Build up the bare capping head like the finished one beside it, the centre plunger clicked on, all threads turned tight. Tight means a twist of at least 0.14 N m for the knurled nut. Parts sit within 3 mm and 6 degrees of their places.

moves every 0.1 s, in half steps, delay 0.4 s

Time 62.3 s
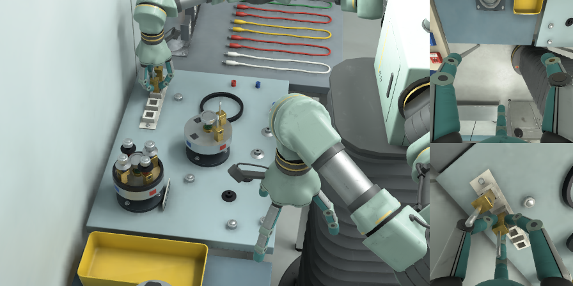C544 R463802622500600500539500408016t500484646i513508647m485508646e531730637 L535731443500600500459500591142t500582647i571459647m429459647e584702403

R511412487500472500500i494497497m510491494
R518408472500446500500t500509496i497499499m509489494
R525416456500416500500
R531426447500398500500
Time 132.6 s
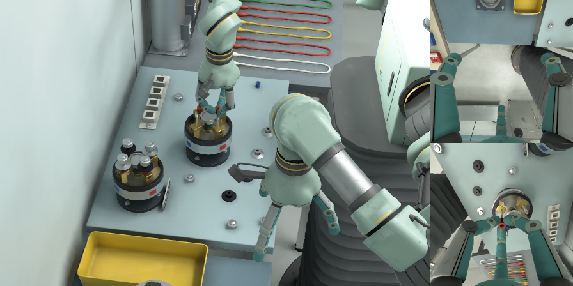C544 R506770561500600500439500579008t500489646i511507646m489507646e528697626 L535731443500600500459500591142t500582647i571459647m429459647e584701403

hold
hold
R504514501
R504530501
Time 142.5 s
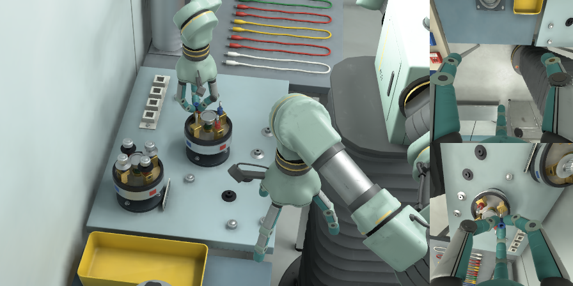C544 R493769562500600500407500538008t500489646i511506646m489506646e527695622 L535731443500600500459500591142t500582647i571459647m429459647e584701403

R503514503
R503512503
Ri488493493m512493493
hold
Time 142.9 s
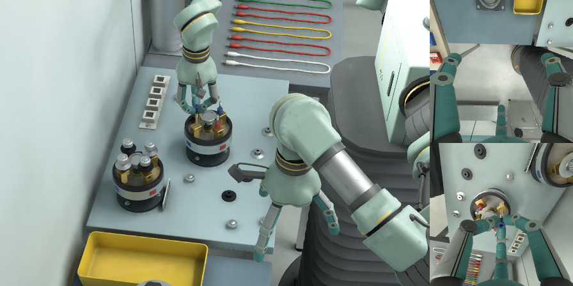C544 R493770562500600500407500538008t500489646i511506646m489506646e527696623 L535731443500600500459500591142t500582647i571459647m429459647e584701403

hold
hold
R504514501
R504530501
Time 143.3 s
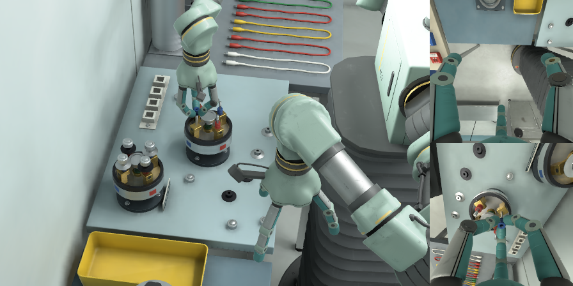C544 R493773563500600500407500538008t500489646i511506646m489506646e527697623 L535731443500600500459500591142t500582647i571459647m429459647e584701403

R504544501
R501546503
R501536503
R503522503
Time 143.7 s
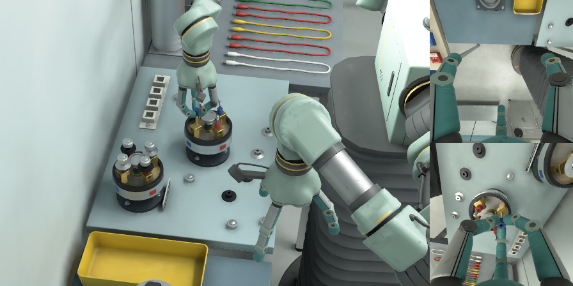C544 R493774563500600500407500538008t500489646i511506646m489506646e527697623 L535731443500600500459500591142t500582647i571459647m429459647e584701403

hold
R504502501
hold
hold
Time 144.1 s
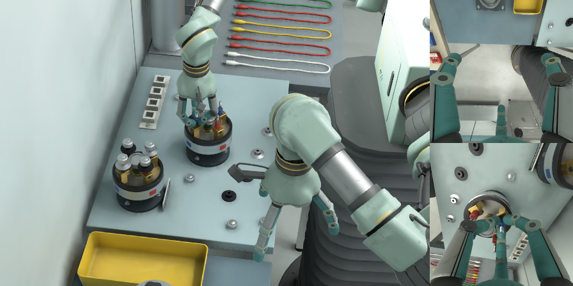C544 R493780563500600500407500538008t500489646i511506646m489506646e526702622 L535731443500600500459500591142t500582647i571459647m429459647e584701403

hold
R501496503t500508496i491495495m509494495
R501492503t500503499i497498499m503498499
R503468503t500499500i501500500m499500500
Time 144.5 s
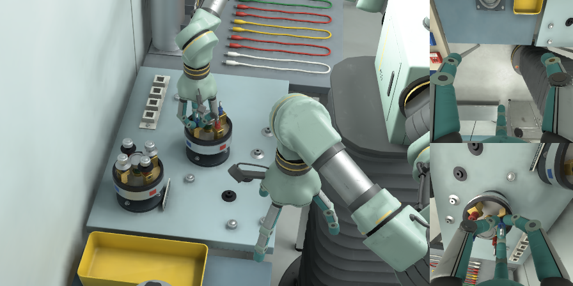C544 R493782562500600500407500538008t500489646i511506646m489506646e525703622 L535731443500600500459500591142t500582647i571459647m429459647e584701403

R506442500t500498500i502501500m498501500
R519410494500506500500t500497499i502502499m497502499
R542402482500512500500t500496500i503502500m496502500
R575430466500522500500t500490500i507505500m492504500
R603480452500530500500m494503501
R615538446500536500500
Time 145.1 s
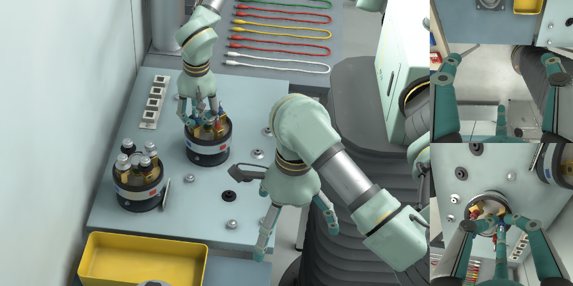C544 R493779563500600500407500538012t500487646i513506647m487507646e526701623 L535731443501600500459500591142t500582647i571459647m429459647e584701403

R613580445500536500500m498501500
R603612452500532500500m499501500
R587628460501528498500
R567630470498520499500
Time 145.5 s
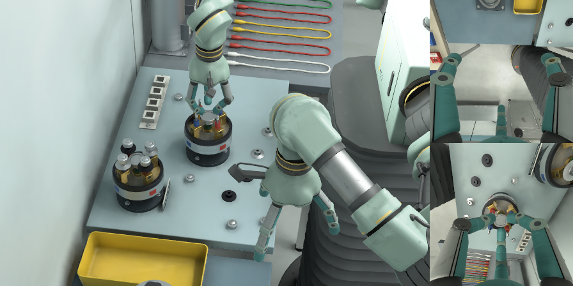C544 R502767558500600500411500546027t500478646i518510646m481511646e528693622 L535731443500600500459500591142t500582647i571459647m429459647e584701403

R547620480498514499500
R527596490
R514570496500504500500
R506544502
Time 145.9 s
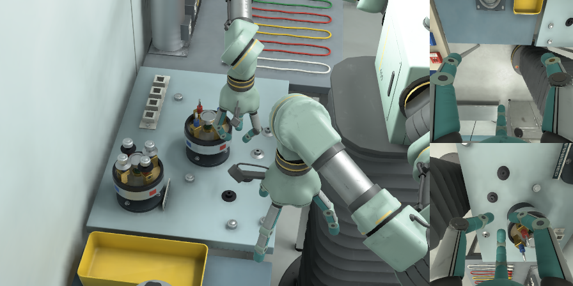C544 R519782550500600501421499562031t500476646i520512646m480512646e524703617 L535731443500600500459500591142t500582647i571459647m429459647e584701403

R503526503
hold
hold
hold
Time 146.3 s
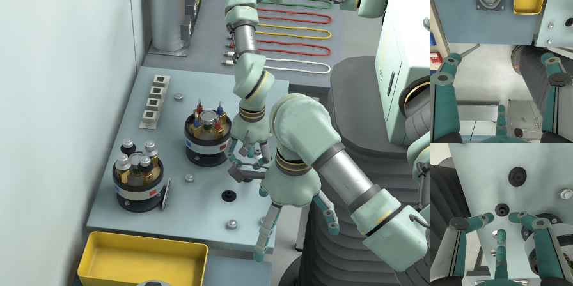C544 R525800547500600500425500567031t500476646i520512646m480512646e522716612 L535731443500600500459500591142t500582647i571459647m429459647e584701403

hold
R500516500t500504500i496498500m504498500
R496530499
R498536499i496498500m504498500
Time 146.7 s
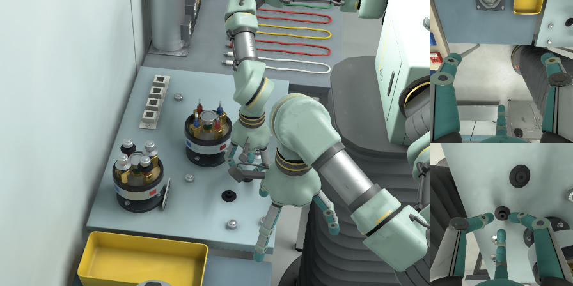C544 R525803547500600500426500567031t500476646i520512646m480512646e522718612 L535731443500600500459500591142t500582647i571459647m429459647e584701403

R498526499t500504500i496498500m504497500
Ri496498500m504497500
Rt500504500i496498500m504497500
Rt500504500i496497500m504498500
Rt500504500i496497500m504498500
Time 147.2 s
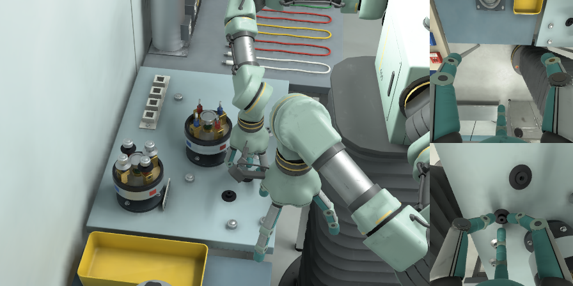C544 R524807547500600500426500567024t500480646i517510646m483510647e522721611 L535731443500600500459500591142t500582647i571459647m429459647e584701403

Rt500499500i499500500m501500500
Rt500502498i495498497m505497497
Rt500506497i491496495m509495495
Rt500509496i489494494m511494494
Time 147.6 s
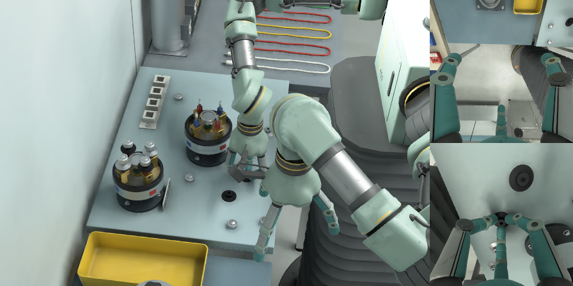C544 R524809546500600500426500567016t500484646i514508646m486508647e522722611 L535731443500600500459500591142t500582647i571459647m429459647e584701403

R501494503
R502486501
R501466503t500507497
R501436503
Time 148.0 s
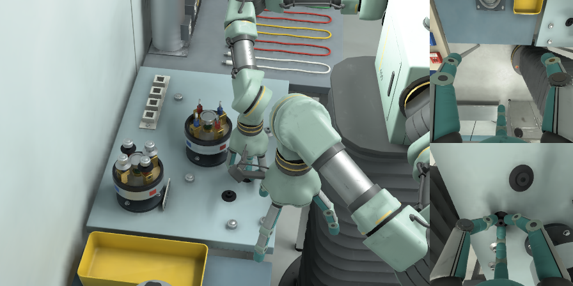C544 R524809546500600500426500567013t500484646i512507646m488506646e522722611 L535731443500600500459500591142t500582647i571459647m429459647e584701403

R496402507500502500500
R487372513500504500500
R473356525500508500500
R458352537500512500500
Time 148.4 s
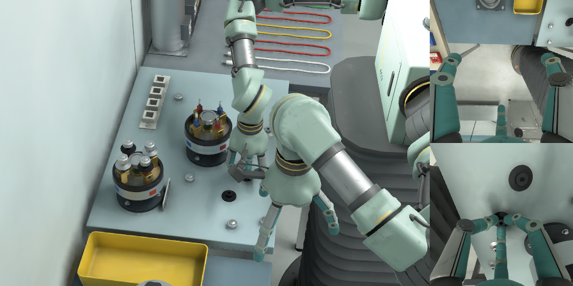C544 R524808546500600500426500567012t500485646i512507646m488507646e522721611 L535731443500600500459500591142t500582647i571459647m429459647e584701403

R444362547500516500500
R433378555500518500500
R430402557500520500500
R437430550498518499500
